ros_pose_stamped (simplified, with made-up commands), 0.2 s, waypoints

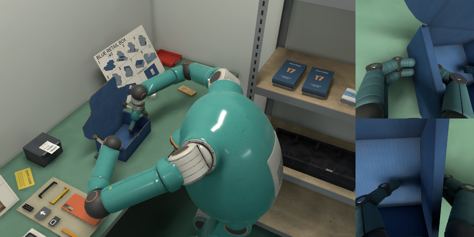R 458 -217 14, 15 -6 -99, -12 -99 5, 59, tips 0 -38 137, 12 38 139, -12 38 139. L 522 -16 24, 48 -47 -74, -35 -87 33, 9, tips 0 18 132, 12 -7 127, -12 -8 130. Base. Camera -188 1023 1201, 26 -73 -63, -95 -33 -1
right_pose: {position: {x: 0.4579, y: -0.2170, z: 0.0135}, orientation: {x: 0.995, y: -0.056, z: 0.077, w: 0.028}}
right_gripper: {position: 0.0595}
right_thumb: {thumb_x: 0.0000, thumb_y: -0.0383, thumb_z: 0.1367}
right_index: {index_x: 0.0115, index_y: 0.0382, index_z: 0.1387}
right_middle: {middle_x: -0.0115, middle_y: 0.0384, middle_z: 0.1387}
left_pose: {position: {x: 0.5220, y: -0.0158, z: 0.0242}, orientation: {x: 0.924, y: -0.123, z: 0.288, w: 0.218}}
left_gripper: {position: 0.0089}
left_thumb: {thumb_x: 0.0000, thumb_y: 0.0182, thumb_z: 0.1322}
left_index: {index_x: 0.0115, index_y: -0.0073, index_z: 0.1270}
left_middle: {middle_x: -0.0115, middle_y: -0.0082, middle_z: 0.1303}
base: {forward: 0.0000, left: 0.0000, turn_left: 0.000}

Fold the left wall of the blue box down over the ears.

right_pose: {position: {x: 0.4567, y: -0.2183, z: 0.0052}, orientation: {x: 0.995, y: -0.055, z: 0.073, w: 0.038}}
right_gripper: {position: 0.0649}
right_thumb: {thumb_x: 0.0000, thumb_y: -0.0444, thumb_z: 0.1395}
right_index: {index_x: 0.0115, index_y: 0.0380, index_z: 0.1388}
right_middle: {middle_x: -0.0115, middle_y: 0.0383, middle_z: 0.1388}
left_pose: {position: {x: 0.5251, y: -0.0183, z: 0.0205}, orientation: {x: 0.914, y: -0.133, z: 0.308, w: 0.228}}
left_gripper: {position: 0.0000}
left_thumb: {thumb_x: 0.0000, thumb_y: 0.0062, thumb_z: 0.1242}
left_index: {index_x: 0.0115, index_y: -0.0043, index_z: 0.1253}
left_middle: {middle_x: -0.0115, middle_y: 0.0001, middle_z: 0.1301}
